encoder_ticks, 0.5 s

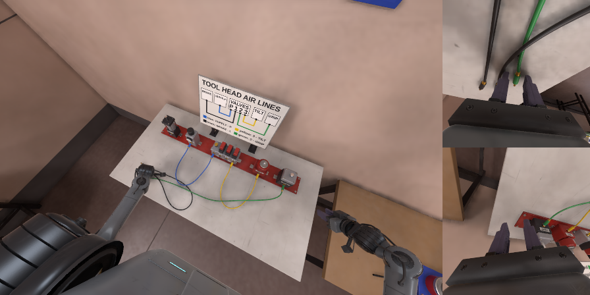R joints -7 41 9 91 -68 -31 38, 425 -428 164, 35 22 -91, -53 85 0, 32. L joints -26 15 14 88 11 -69 88, 200 536 19, -12 39 -91, -96 -28 1, 32. Torso joints 688. Base. Camera 214 25 948, 37 17 -91, 42 -91 0
1966,2517,2151,3087,1278,1696,2478,32,1751,2220,2213,3045,2176,1268,3055,32,688,0,0,2048

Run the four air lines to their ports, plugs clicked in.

1966,2517,2151,3087,1277,1696,2478,32,1751,2220,2210,3041,2179,1279,3056,0,688,0,0,2048
